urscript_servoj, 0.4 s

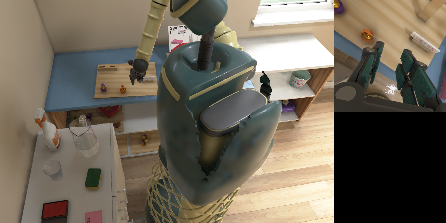R joints 122 2 31 125 53 47 -35, 626 -15 156, 50 -8 -86, -15 -99 1, 34. Torso joints 750. Base. Camera -452 505 1230, 53 -38 -76, -56 -83 3
servoj([2.1221, 0.0272, 0.5415, 2.1826, 0.9166, 0.8237, -0.6141])
rq_move(178)
set_torso([0.750])
set_base([0.000, 0.000, 0.0000])

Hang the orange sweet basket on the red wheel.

servoj([2.0459, -0.0738, 0.5735, 2.0417, 0.9795, 0.8125, -0.6400])
set_base([0.000, 0.000, 0.0003])
